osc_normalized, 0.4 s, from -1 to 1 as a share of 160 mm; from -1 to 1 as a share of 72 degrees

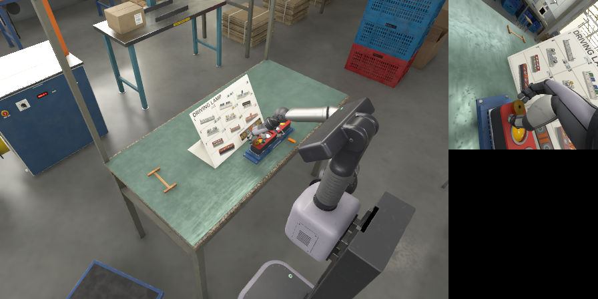R 499 -297 895, -1 -1 -100, 82 58 -1, 34, tips 13 16 105, 20 62 105, 5 63 105, -9 34 55. Base. Camera -42 548 1915, 45 -51 -74, -74 -67 1

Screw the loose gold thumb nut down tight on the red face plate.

[-0.008, -0.003, -0.005, 0.003, 0.003, 0.571, 0.37, 0.001, 0.030, 0.000, 0.000, -0.025, 0.000, -0.002, -0.027, 0.000, 0.000, 0.000, 0.000, 0.000, 0.000, 0.000]
